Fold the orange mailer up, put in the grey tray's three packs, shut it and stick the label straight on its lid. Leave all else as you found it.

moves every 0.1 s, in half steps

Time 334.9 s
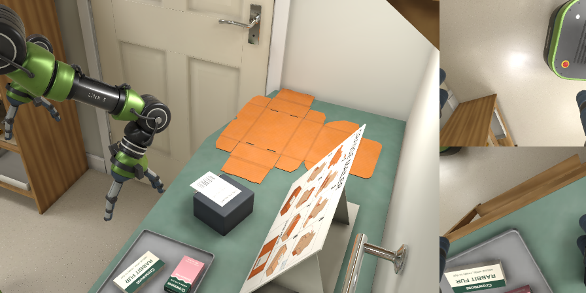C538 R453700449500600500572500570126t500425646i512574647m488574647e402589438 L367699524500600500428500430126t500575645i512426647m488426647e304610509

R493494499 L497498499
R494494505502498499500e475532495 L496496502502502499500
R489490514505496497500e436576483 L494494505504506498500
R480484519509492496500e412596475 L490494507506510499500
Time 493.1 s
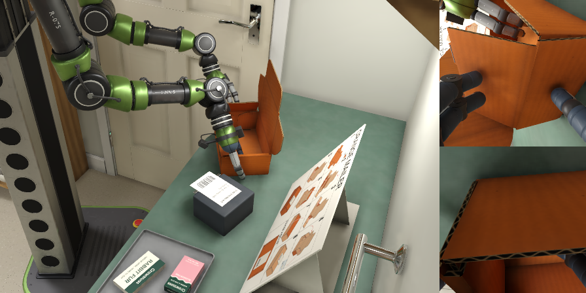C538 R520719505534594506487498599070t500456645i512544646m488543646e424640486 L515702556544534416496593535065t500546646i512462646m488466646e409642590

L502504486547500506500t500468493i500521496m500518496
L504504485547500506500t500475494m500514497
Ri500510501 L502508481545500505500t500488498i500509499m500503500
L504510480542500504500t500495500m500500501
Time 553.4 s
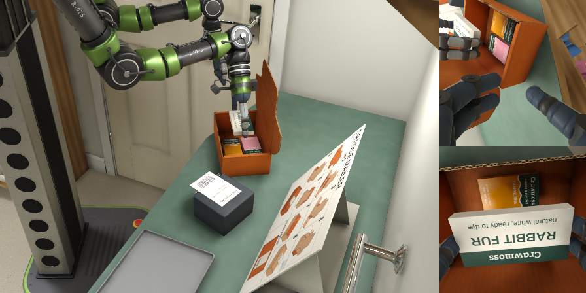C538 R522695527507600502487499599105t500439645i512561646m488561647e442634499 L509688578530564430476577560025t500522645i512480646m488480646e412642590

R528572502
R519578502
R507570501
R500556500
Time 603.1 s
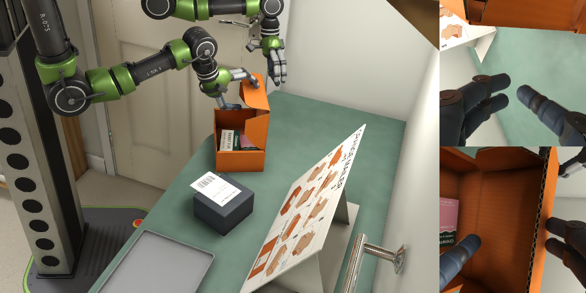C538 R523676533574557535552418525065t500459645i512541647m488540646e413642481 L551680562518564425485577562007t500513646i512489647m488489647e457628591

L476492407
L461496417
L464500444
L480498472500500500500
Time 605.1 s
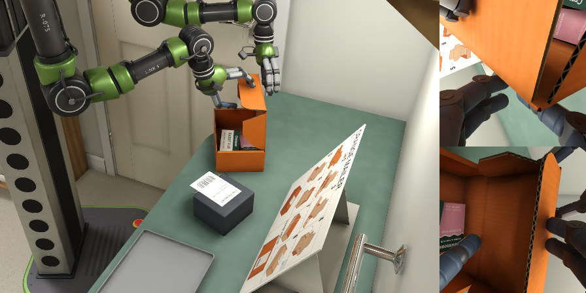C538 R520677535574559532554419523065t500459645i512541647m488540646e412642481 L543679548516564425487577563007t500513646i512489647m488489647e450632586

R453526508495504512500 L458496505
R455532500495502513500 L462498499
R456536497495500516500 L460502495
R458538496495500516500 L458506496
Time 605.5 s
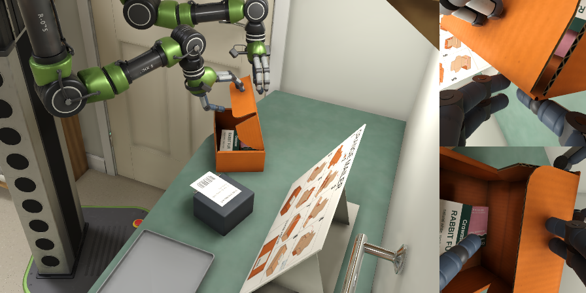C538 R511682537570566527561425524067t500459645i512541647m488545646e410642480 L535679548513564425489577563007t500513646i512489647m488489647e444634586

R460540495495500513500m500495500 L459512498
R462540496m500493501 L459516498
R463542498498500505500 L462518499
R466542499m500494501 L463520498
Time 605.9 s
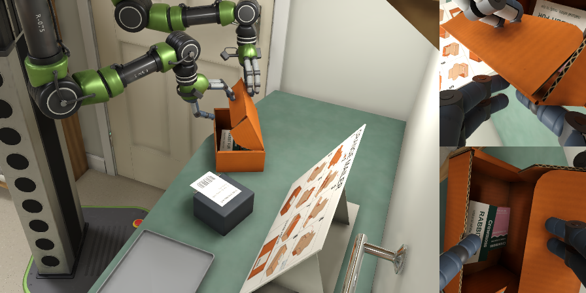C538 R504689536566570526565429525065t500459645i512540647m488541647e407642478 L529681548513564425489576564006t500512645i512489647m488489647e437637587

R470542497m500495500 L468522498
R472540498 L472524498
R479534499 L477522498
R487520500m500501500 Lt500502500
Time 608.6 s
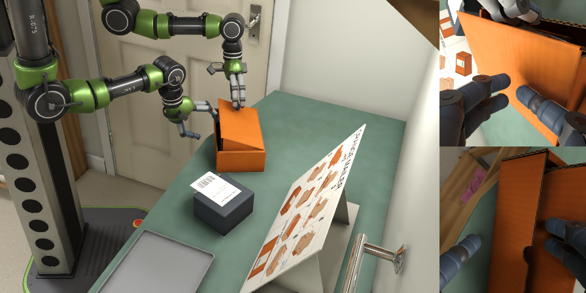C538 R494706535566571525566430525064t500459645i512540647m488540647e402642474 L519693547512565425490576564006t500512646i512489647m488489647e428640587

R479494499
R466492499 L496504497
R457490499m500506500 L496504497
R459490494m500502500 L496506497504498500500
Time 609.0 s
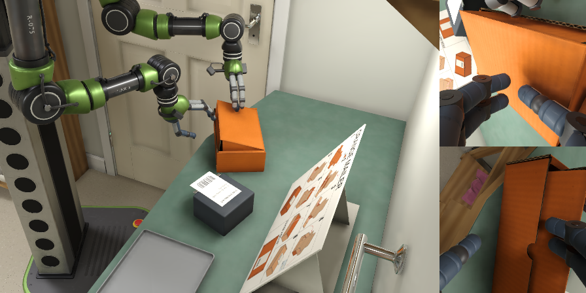C538 R491705535566571525566429525067t500459645i512540647m488544647e399641471 L519694547512565425490576564008t500514646i512489647m488489647e428640587

R467486487m500497500 L493508495512496501500
R473484482m500496500 L492512493517494503500
R476482478m500496500 L491512491521494503500t500502500
R478482478 L491512491519496502500
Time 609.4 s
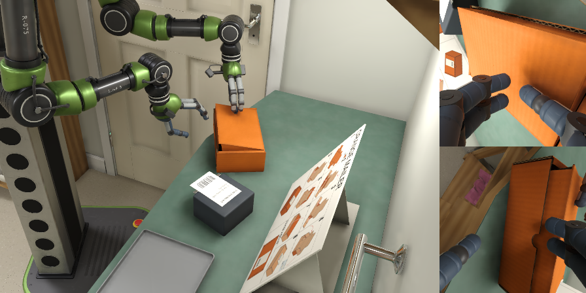C538 R485703532566571525566430525066t500459645i512540647m488542647e395640467 L518696546513571431487571570009t500516647i512489647m488489647e427640586

R478482478 L493512490512498501500t500501500
R478482478 L493512490t500501500
R478482478 L494512492
R482486482 L495510494t500500501
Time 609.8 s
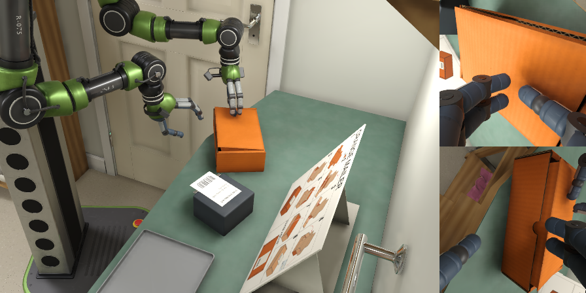C538 R481700529566571525566429525065t500459645i512540647m488541647e390639464 L517698545513574435486567573008t500514646i512489647m488489647e427640585

R488492488 L496506496t500500501
hold
hold
Lt500501500
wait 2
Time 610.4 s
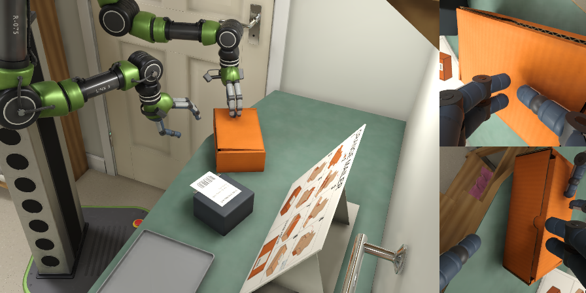C538 R480699527566571525566429525065t500459645i512540647m488541647e389638462 L516699544513574434486567573007t500513645i512489647m488489647e427640585

Lt500501500
R498500501
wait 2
R495500485499512489500t500504500i500496500m500496500 L495504498500498500500t500500501
R490500467497526481500t500512500i500488500m500488500 L494510496
R486502453494536474500t500512500i500488500m500488500 L491514495500498500500
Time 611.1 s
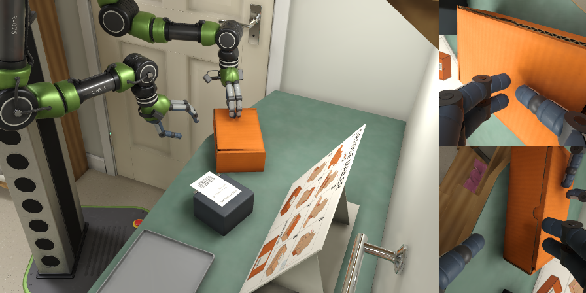C538 R479699524572567518564425520053t500465646i512534647m488535647e387638460 L516700544514574435485567573005t500511645i512489647m488489647e427640585

R484502450495538471500t500512500i500488500m500488500 L492516497t500501500
R486502449495538471500t500511500i500489500m500488500 Lt500502500
R489504450495538471500t500504499i500497499m500497499
R491502451495540471500t500503500i500497500m500497500 Lt500504501
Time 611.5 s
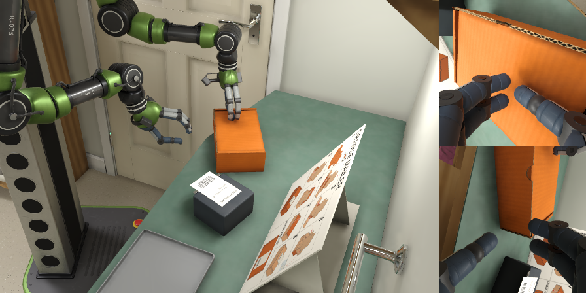C538 R478699514584553498553416509032t500476645i512524646m488525647e386635453 L515701543514574435485567573004t500510645i512489647m488489647e426640585

R491504451495540471500t500502500i500498500m500498500
R494506452496540473500t500506499i500495499m500494499 L498488501t500505502
R498506452496538473500t500501500i500499500m500499500 L498474501
R503508452495538471500t500505499i500496499m500496499 L498462501
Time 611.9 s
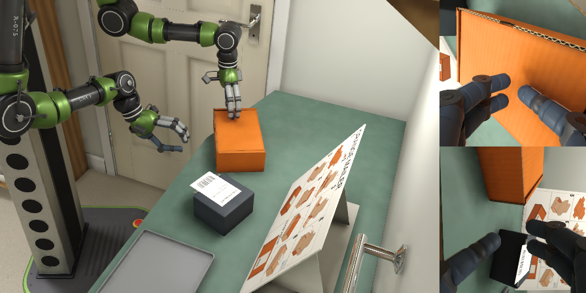C538 R478700505589539476540408500026t500479645i512522646m488521646e389635450 L516699544514574435485567573008t500514646i512489647m488489647e426640585

R505508451495538471500t500499501i500500501m500500501 L500458504t500500499
R507510452493540472500 L505462524500502500500t500498499
R510510453494540474500 L513470549500506500500
R513512454496540473500 L520478573500510500500
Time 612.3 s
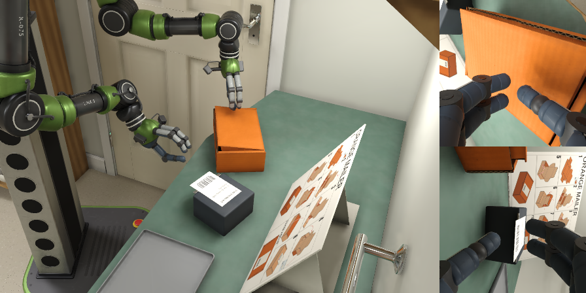C538 R479701496586523454524403496026t500479646i512521647m488521647e393637454 L517693549513575435486567573007t500513645i512489647m488489647e426640586

R514512451496538473500 L525484586500512500500
R516514447496536473500 L526486592500512500500
R517512445495532476500 L524486593500512500500
R511510459496522484500 L524484593500512500500
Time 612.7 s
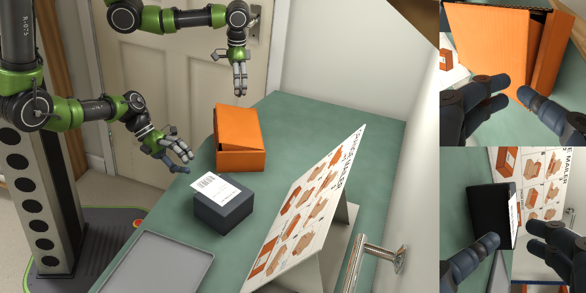C538 R482703487578510438509401495026t500478646i512521647m488521647e395639460 L521691562508574434491567574007t500513645i512489647m488489647e431639589

R505504479498512492500 L523484587500512500500
L517490561
L508494530
hold
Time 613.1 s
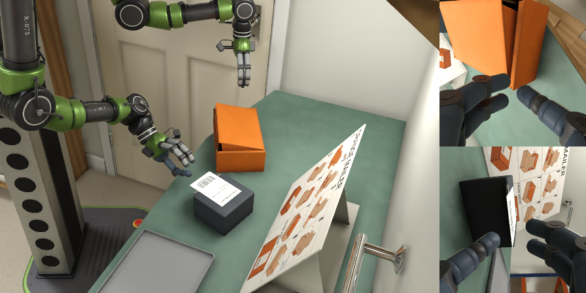C538 R483704485575507434505400495026t500478646i512521647m488521647e395640462 L524689574505574433495567574007t500513645i512489647m488489647e436637592

R497498499
L497498499
L495498494
L482500469500496500500
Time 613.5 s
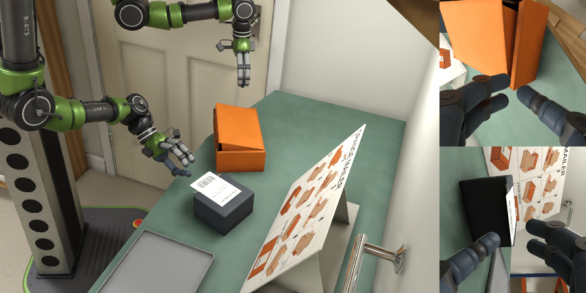C538 R483704485575507434505400495026t500478646i512521647m488521647e395639462 L524689574505574433495567574007t500513645i512489647m488489647e436637592

L467502438500492500500
L454506416500490500500
L449506407500490500500
L453510405500488500500
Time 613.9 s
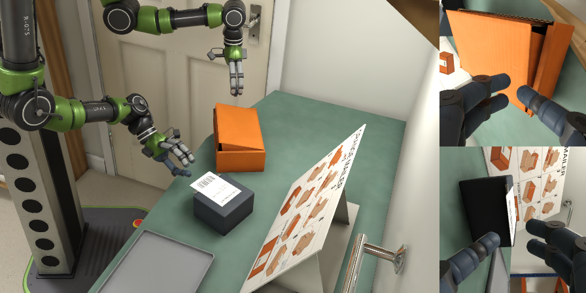C538 R483704485575507434505400495026t500478646i512521647m488521647e395639462 L518690562508575434491567574007t500513645i512489647m488489647e428640589

L459512404500488500500
L465518403500488500500
L470522408498490501500
L481516436
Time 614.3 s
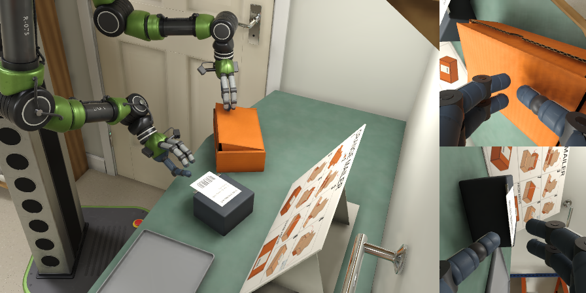C538 R483704485575507434505400495026t500478646i512521647m488521647e395639462 L512693545513575435486566573007t500513645i512489647m488489647e423641586

L488508468
hold
L497498499499500498500
L498498501
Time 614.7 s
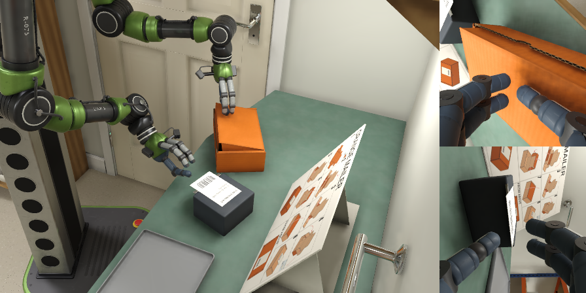C538 R483704485575507434505400495026t500478646i512521647m488521647e395639462 L511694541514574435485567573007t500513645i512489647m488489647e422641586

hold
L498500501
L498504501
L498508501
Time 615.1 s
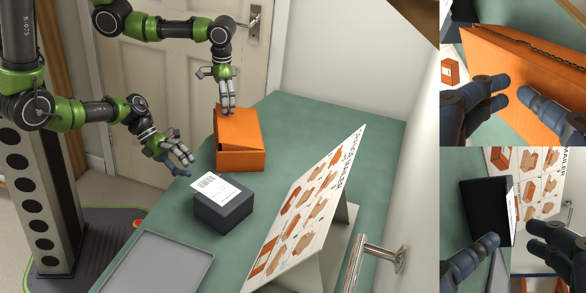C538 R483704485575507434505400495026t500478646i512521647m488521647e395639462 L511694541514574434485567573007t500513645i512489647m488489647e422641586

L498512501
L497514499
L497514499
L497514499
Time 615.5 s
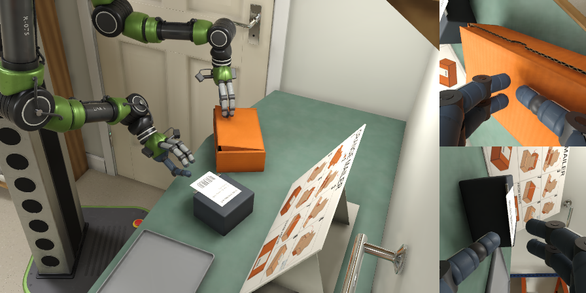C538 R483704485575507434505400495026t500478646i512521647m488521647e395639462 L511697541514574434485567573006t500512645i512489647m488489647e422641586

L496514500
L496514500t500501501
L496514502
L498514501t500502501
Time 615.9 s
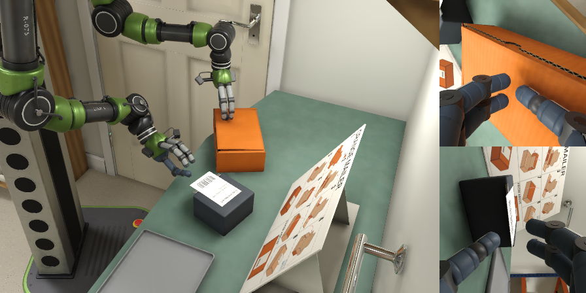C538 R483704485575507434505400495026t500478646i512521647m488521647e395639462 L510699541514574434485567573006t500512645i512489647m488489647e422641586

L498514501
L497514499
L497512499
L497514499
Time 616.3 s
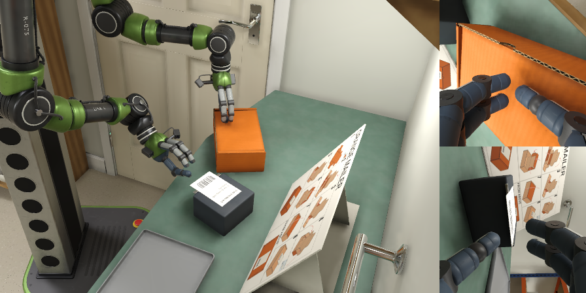C538 R483704485575507434505400495026t500478646i512521647m488521647e395639462 L510701541514574434485567573005t500511645i512489647m488489647e422641586

L496514500t500503501
L497518499
Lt500507502
Lt500509504
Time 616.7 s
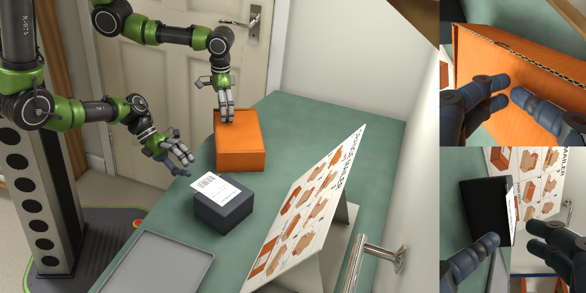C538 R483704485575507434505400495026t500478646i512521647m488521647e395639462 L510703541514574435485567573000t500506642i512489647m488489647e422641586

L499498498t500511505
Lt500513505
Lt500514505
hold
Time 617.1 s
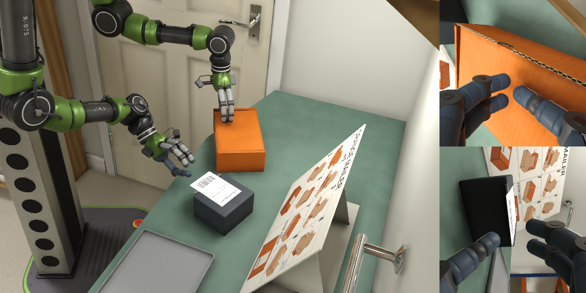C538 R483704485575507434505400495026t500478646i512521647m488521647e395640462 L510702541514574435485567573003t500509644i512489647m488489647e422641586

L497504499t500513504
Lt500513504
L497506499t500513504
L497510499t500514504
L497512499t500514505
L497514499
L497516499t500515505
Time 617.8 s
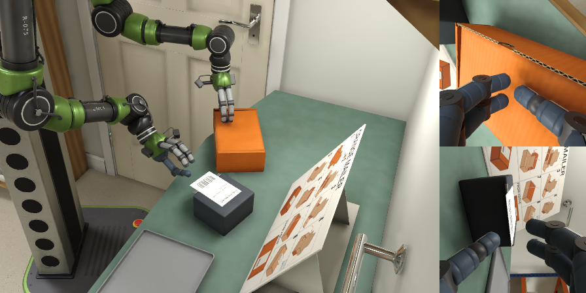C538 R482704485575507434505400495026t500478646i512521647m488521647e395639462 L510702541514574434486567573004t500510645i512489647m488489647e422641586

Lt500516505
Lt500517505
Lt500518505
Lt500519505
hold
Lt500520506
Lt500521506
Lt500522506
hold
Lt500523506
hold
Lt500524506
Lt500524506
Lt500525506
hold
Lt500526505
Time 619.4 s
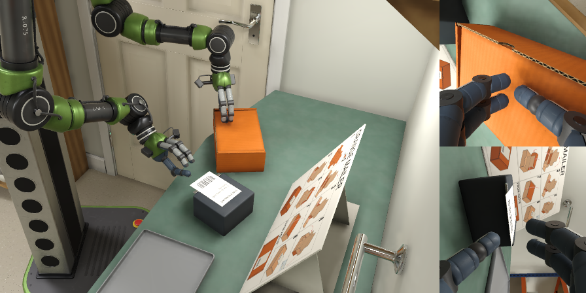C538 R482704485575507434505400495026t500478646i512521647m488521647e395639462 L510701540514574434486567573005t500511645i512489647m488489647e422641586

hold
Lt500526505
Lt500526506
Lt500526506
hold
Lt500527506
L498514501
L498512501
L496510502
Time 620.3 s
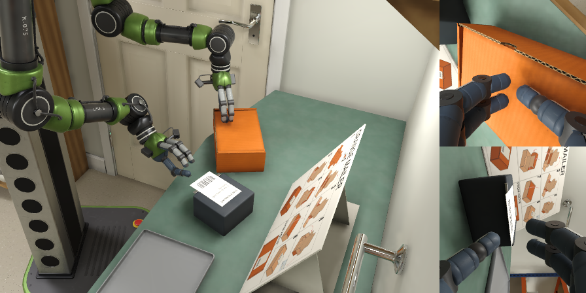C538 R482704484575507434505400495026t500478646i512521647m488521647e395639462 L510701540514574434486567573007t500513646i512489647m488489647e422641586

L496508502
L496508502
L496506502
L497504504
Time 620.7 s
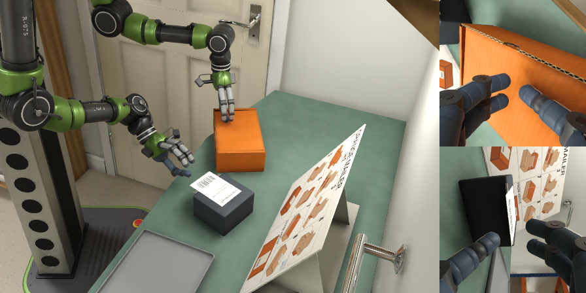C538 R483704484575507434505400495026t500478646i512521647m488521647e395640462 L510700540514574434486567573009t500515647i512489647m488489647e422641586

L497504504t500522503
L496502504t500521503
L496502504t500519503
Lt500517503
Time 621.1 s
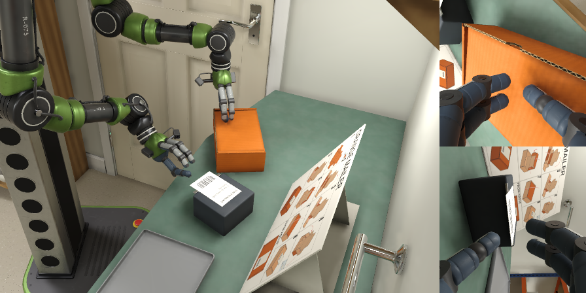C538 R483704484575507434505400495026t500478646i512521647m488521647e395640462 L510699540514574434486567572014t500520648i512489647m488489647e422641586

Lt500514502
Lt500512502
Lt500511502
Lt500509502
Lt500508501
Lt500506501
Lt500505501
Lt500505501
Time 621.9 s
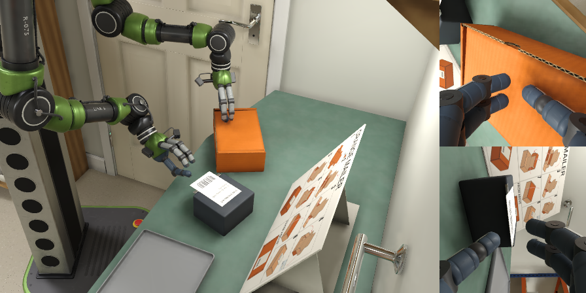C538 R483704485575507434505400495026t500478646i512521647m488521647e395640462 L510700540514574434486567573012t500518647i512489647m488489647e422641586

L496502502t500504501
L496498502t500503501
L496496502t500502501
L496492502t500501501
L498490501t500499500
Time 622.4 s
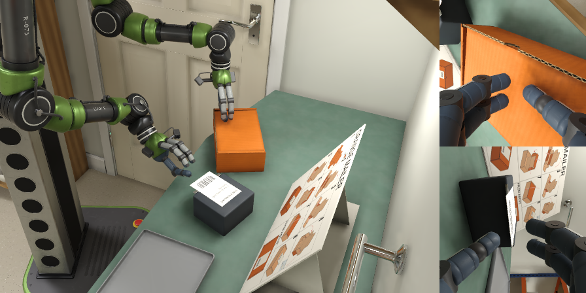C538 R483704485575507434505400495026t500478646i512521647m488521647e395640462 L510699540514574435485567573013t500519648i512489647m488489647e421641586

L498490501t500496499
L500490500t500494498
L500490500
L500490500
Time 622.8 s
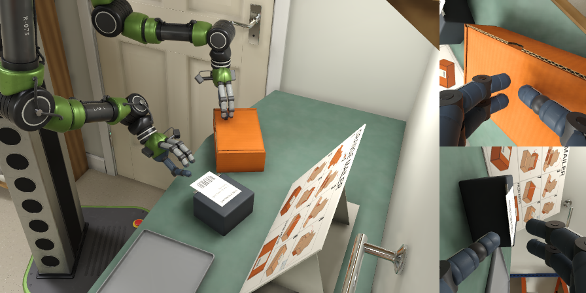C538 R483704485575507434505400495026t500478646i512521647m488521647e395639462 L510698540514574435485567573008t500514646i512489647m488489647e421641586

L498490501
L498488501t500499500
L496486502
L497486504
